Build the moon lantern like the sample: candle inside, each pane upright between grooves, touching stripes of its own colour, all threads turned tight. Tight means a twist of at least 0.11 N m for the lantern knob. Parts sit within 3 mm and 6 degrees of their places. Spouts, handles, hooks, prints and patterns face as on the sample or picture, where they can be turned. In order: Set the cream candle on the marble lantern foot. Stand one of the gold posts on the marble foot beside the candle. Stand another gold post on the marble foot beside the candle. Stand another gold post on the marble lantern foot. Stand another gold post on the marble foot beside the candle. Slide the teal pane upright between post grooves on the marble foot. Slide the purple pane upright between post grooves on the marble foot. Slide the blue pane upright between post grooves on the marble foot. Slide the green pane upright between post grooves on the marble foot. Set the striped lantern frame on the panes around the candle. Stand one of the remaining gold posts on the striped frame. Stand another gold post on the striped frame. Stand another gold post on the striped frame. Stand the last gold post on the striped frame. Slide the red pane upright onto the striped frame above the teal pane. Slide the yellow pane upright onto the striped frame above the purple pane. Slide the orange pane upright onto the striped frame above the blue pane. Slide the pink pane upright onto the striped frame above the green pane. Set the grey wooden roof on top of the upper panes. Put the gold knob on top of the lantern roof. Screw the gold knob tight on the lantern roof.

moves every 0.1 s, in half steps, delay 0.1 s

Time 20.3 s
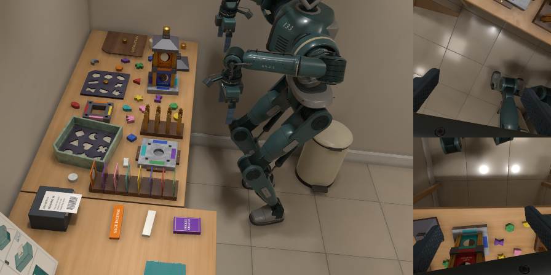C542 R547740655500600499518499402110e537703728 L547748553500600499482501598110e620685541

hold
B501501500
B504504500
B508509499
B513514499
B517518499
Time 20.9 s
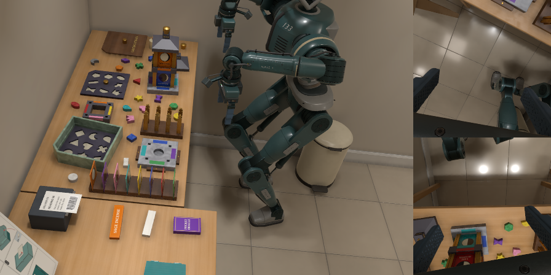C542 R546740654500600499518499402110e536703726 L546747552500600499482501598110e619685539

B520521499
B523524498
B526528498
B529531498
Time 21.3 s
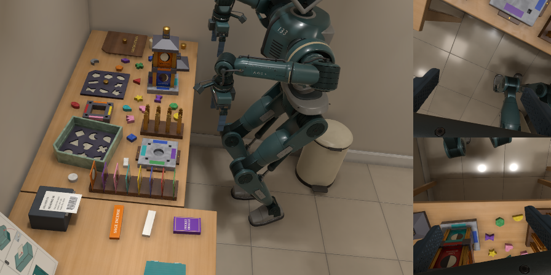C542 R539740644500600499518499402110e529703717 L539747542500600499482501598110e612685529

B532534497
B534535497
B535537497
B535538498
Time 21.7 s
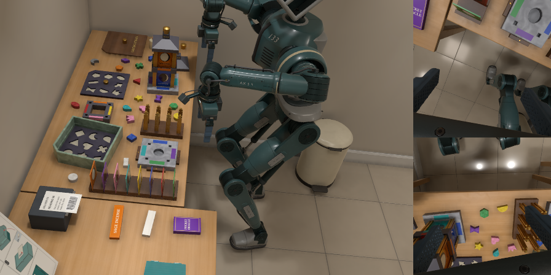C542 R528740628500600499517499401110e519703701 L527748526500600499483501599110e600685513

B535538497
B536537497
B535537497
B534536498
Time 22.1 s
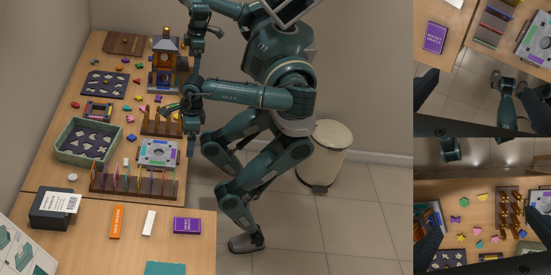C542 R516740610500600499516499401110e507703683 L513748508500600500484501599110e586685494

B532534498
B530532498
B528530498
B525527498
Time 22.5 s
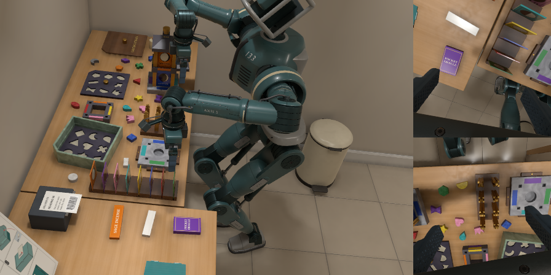C542 R504740594500600499515499401110e496703667 L501748492500600500484501599110e574685478

B522523498
B519519498
B515516499
B511512499
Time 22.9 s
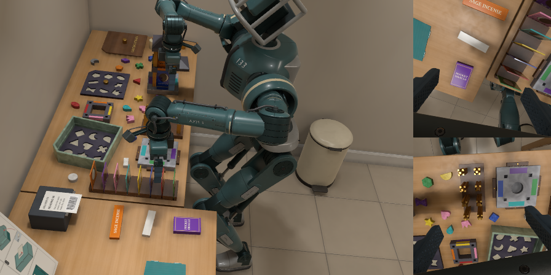C542 R496740583500600499515499401110e488703656 L492748481500600500485500599110e565685466

B506507500
hold
hold
hold
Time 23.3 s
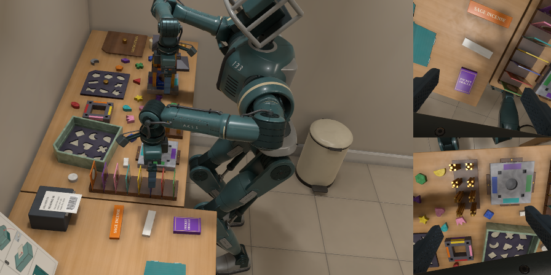C542 R493740579500600499515499401110e485703652 L489748477500600500485500599110e562685462

hold
hold
R490504512500506500460e504490517
R478508529500514500460e510482538
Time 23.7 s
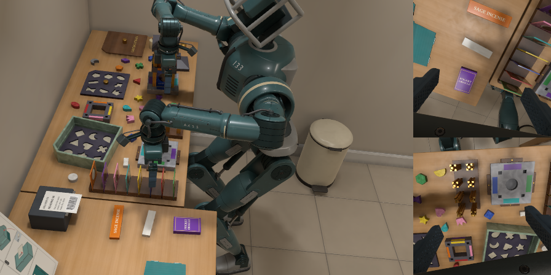C542 R493740579500600499514499401110e485703652 L489748477500600499485501599110e562685462

R459516554500528500460e512496560
R442522574500540500460e514514575
R430528588500546500464e519522585
R425528594500548500500
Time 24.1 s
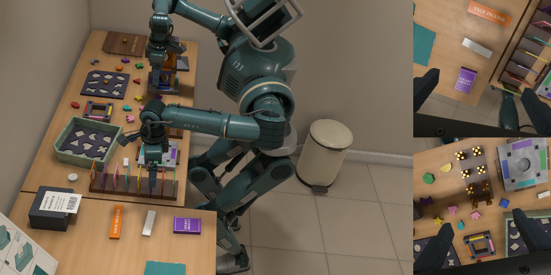C542 R483744592500600499491499400075e488702664 L489748477500600500485500599110e562685462

R425528594500550500500
R425530594500550500500
R424530595500548500500
R426530595500550500500
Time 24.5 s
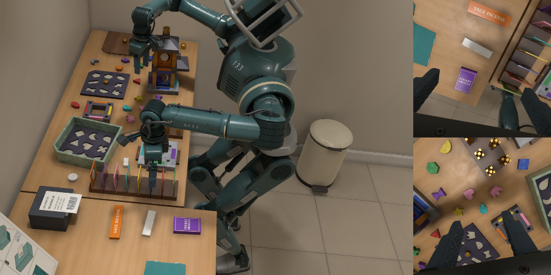C542 R466750612500600499456499410052e493707680 L489748477500600500485500599110e562685462

R431530596500550500500
R435530600500552500500
R443530606500554500500e528508538
R450532610500554500500
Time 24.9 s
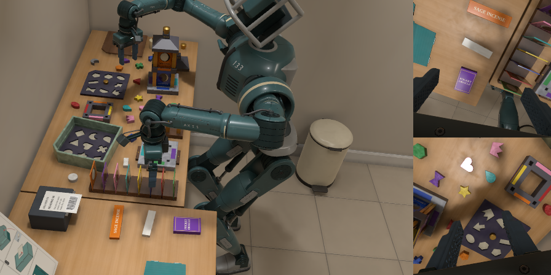C542 R452757634501600499425500434052e499712690 L489748477500600500485500599110e562685462

R459532612502554501500
R470534614502556501500
R482534616500556500500
R491534618500556500500
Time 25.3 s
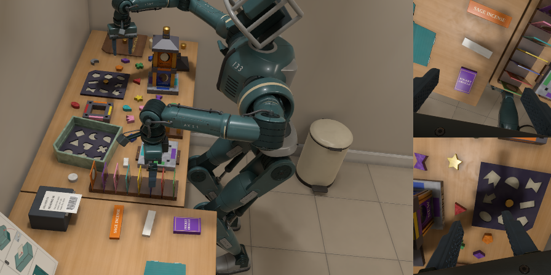C542 R444764659500600499405500470052e506715699 L489748477500600500485500599110e562686462

R501532619500556500500
R511532620501554498500
R520532618501552498500
R527532616500552500500
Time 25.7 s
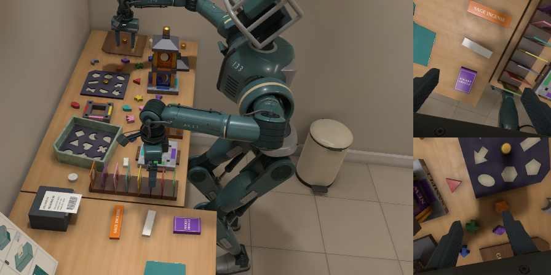C542 R445771685501600499401501511052e515718707 L489748477500600500485500599110e562686462

R534530614502552501500
R541530612502550501500
R544530612500550500500
R545530613500550500500
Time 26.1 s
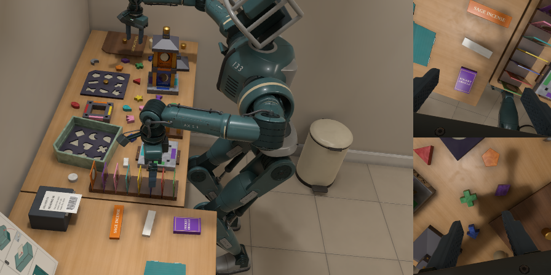C542 R453778710500600499412500547052e527721713 L489748477500600500485500599110e562686462

R545530613501548498500
R545530610501548498500
R542528605500546500500
R537526598500542500500
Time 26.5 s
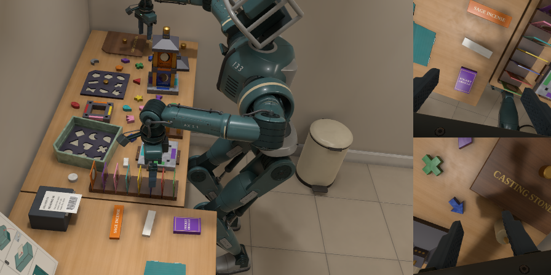C542 R463784734500600499435501576052e535722717 L489748477500600500485500599110e562686462

R530520573500532500500
R518512544500520500500
R509504521501510498500
hold
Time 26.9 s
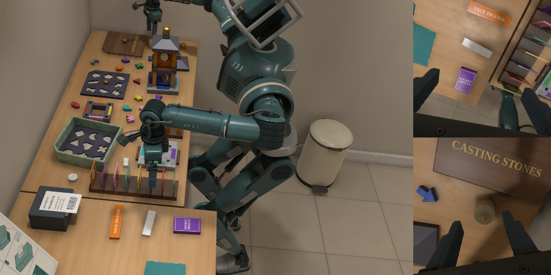C542 R469788748500600499452501588052e537723717 L489748477500600500485500599110e562686462

hold
R498500499
R500502500
R503516503
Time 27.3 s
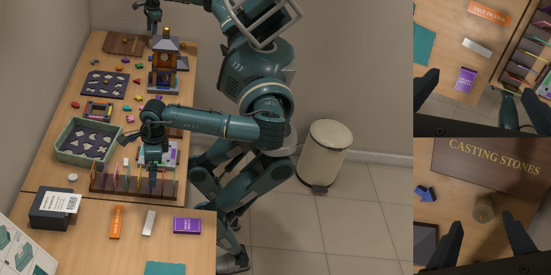C542 R469788748501600500453501588052e536723717 L489748477500600499485501599110e562686462

R507532504e503496500
R507550504
R504560501500500503500
R503554500
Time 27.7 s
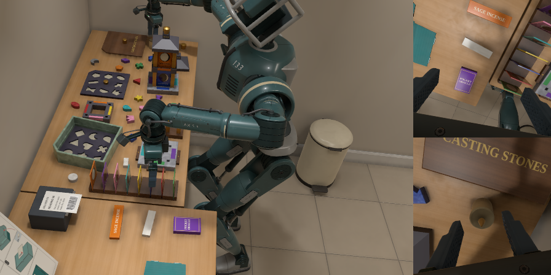C542 R470796749500600500453501588052e536723717 L489748477500600499485501599110e562685462

R502536501
R500518500
hold
R500500500
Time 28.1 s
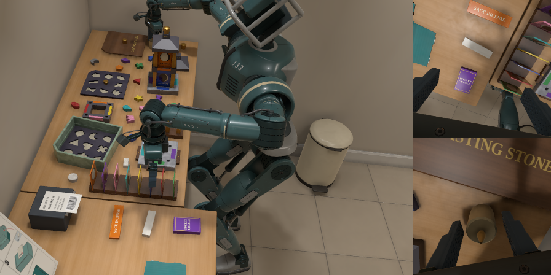C542 R470803749499600500453500588052e534725716 L489748477500600499485501599110e562685462

hold
R500500500500500500478
hold
hold
hold
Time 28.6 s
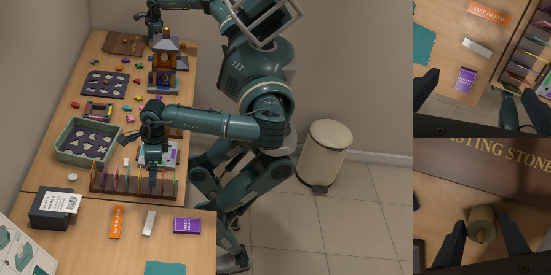C542 R470803749499600500453500588039e534725716 L489748477500600499485501599110e562685462

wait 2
R500498500500500500495
R500486500
R500468500
R499438492
